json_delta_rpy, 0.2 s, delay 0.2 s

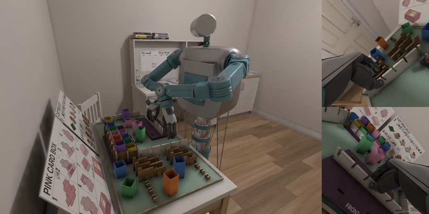R 372 -114 69, 3 -4 -100, 99 -13 3, 2, tips 16 38 124, 24 55 125, 7 54 126. L 473 173 126, 0 0 -100, -23 -97 0, 25, tips 15 -27 124, 24 -67 125, 7 -67 125. Base. Camera 948 743 564, -56 -75 -37, -81 59 2

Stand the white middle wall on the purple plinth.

{"right": {"position": {"x": 0.1, "y": -0.9, "z": 14.8}, "grip": 0.09, "thumb": {"thumb_x": 0.0, "thumb_y": -2.8, "thumb_z": 0.2}, "index": {"index_x": 0.0, "index_y": 2.3, "index_z": 0.1}, "middle": {"middle_x": 0.1, "middle_y": 3.2, "middle_z": 0.2}}, "left": {"position": {"x": 15.5, "y": 0.1, "z": -11.2}, "rotation": {"roll": 0.3, "pitch": -0.2, "yaw": 0.1}}}
